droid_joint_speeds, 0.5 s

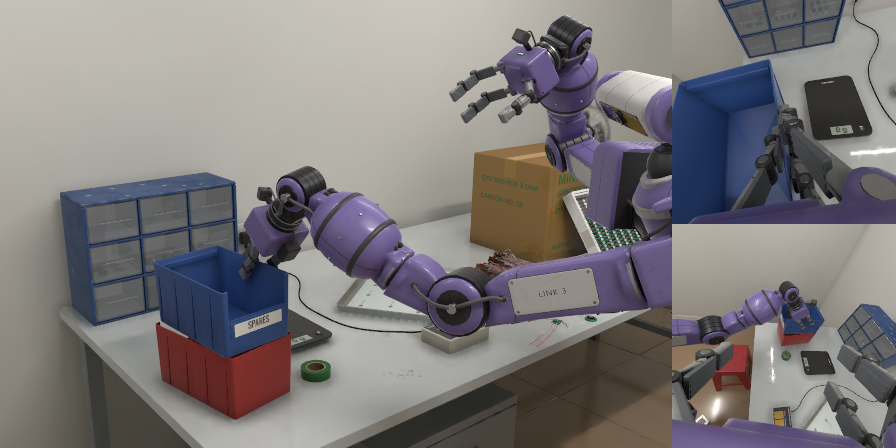R joints 36 93 66 131 -67 90 29, 407 -237 526, 71 42 -57, 53 -85 4, 128. L joints 101 4 2 56 17 -81 167, 842 -142 225, 50 -40 -76, -64 -77 -1, 2. Torso joints 356. Camera 508 1139 687, 12 -96 -27, -99 -12 0

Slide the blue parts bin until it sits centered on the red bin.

[0.00, 0.00, 0.00, 0.00, 0.00, 0.00, 0.00, 0.00, 0.03, 0.00, 0.00, -0.07, 0.00, 0.01, -0.01, 0.69, 0.000]
